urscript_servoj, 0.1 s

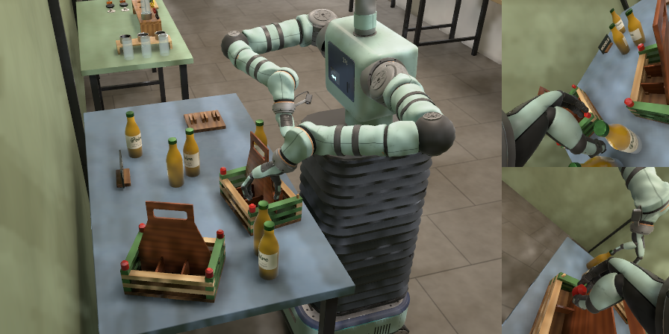R joints 90 21 -77 112 79 -68 60, 310 149 191, 0 -1 -100, 27 96 -1, 13, tips 13 27 104, 18 52 106, 3 52 105. L joints 40 95 -42 120 92 -50 34, 447 332 195, 0 -1 -100, -92 40 0, 54, tips 13 -6 105, 18 -72 105, 3 -72 105. Torso joints 278. Base. Camera 802 1418 1019, -24 -81 -54, -96 29 -1
servoj([1.5645, 0.3714, -1.3520, 1.9630, 1.3874, -1.1830, 1.0492]) # right
rq_move(214) # right
set_thumb([0.013, 0.027, 0.104]) # right
set_index([0.018, 0.052, 0.106]) # right
set_middle([0.003, 0.052, 0.105]) # right
servoj([0.6913, 1.6581, -0.7375, 2.0991, 1.6029, -0.8700, 0.5996]) # left
rq_move(86) # left
set_thumb([0.013, -0.006, 0.105]) # left
set_index([0.018, -0.072, 0.105]) # left
set_middle([0.003, -0.072, 0.105]) # left
set_torso([0.278])
set_base([0.000, 0.000, 0.0000])

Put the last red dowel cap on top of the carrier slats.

servoj([1.5523, 0.2251, -1.3738, 1.8004, 1.3390, -1.1497, 1.0141]) # right
rq_move(255) # right
set_thumb([0.013, 0.032, 0.103]) # right
set_index([0.017, 0.048, 0.104]) # right
set_middle([0.003, -0.073, 0.105]) # left
